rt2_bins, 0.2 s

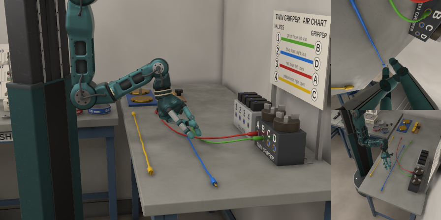R 421 59 83, 75 -26 -60, 57 -20 80, 30, tips 0 35 135, 16 9 162, -15 9 162. Base. Camera 909 -1158 526, -41 87 -27, 90 43 -1

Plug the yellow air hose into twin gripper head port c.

0 112 106 126 128 128 99 203 128 128 128 128 128 128 128 128 128 128 128 128
